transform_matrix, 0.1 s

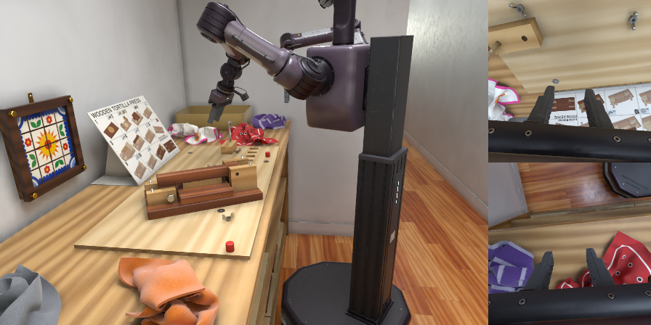R 495 -333 1009, 0 0 -100, -48 88 0, 44. L 506 187 1002, 42 11 -90, -24 97 1, 41. Base. Camera -473 1155 1279, 62 -72 -32, -77 -64 -4
right matrix: -0.879 -0.477 0.002 0.495 -0.477 0.879 -0.003 -0.333 0.000 -0.003 -1.000 1.009; gripper: 0.044
left matrix: -0.876 -0.239 0.420 0.506 -0.213 0.971 0.108 0.187 -0.434 0.006 -0.901 1.002; gripper: 0.041
base: 0.000 0.000 0.000

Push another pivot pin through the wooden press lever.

left matrix: -0.802 -0.136 0.582 0.511 -0.111 0.991 0.078 0.127 -0.587 -0.002 -0.810 1.000; gripper: 0.040
